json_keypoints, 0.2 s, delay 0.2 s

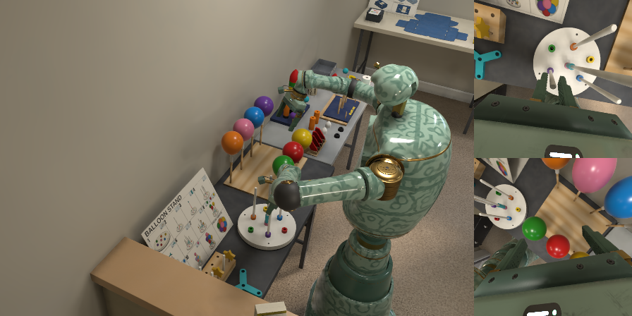R 468 -245 345, 28 24 -93, 66 -75 0, 109. L 413 144 184, 27 -4 -96, -15 -99 0, 22. Base. Camera 161 1460 1497, 23 -75 -62, -95 -32 4
{"right": {"points": [434.9, -273.8, 456.4, 425.6, -196.4, 344.6, 511.1, -293.2, 345.1]}, "left": {"points": [380.7, 148.5, 299.7, 409.4, 123.1, 184.1, 415.7, 164.4, 184.2]}, "base": [0.0, 0.0, 0.000]}

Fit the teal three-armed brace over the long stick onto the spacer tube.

{"right": {"points": [435.0, -273.7, 456.4, 425.7, -196.3, 344.6, 511.2, -293.1, 345.0]}, "left": {"points": [377.6, 149.0, 312.1, 406.4, 123.5, 196.5, 412.7, 164.8, 196.5]}, "base": [-0.1, 0.1, 0.000]}
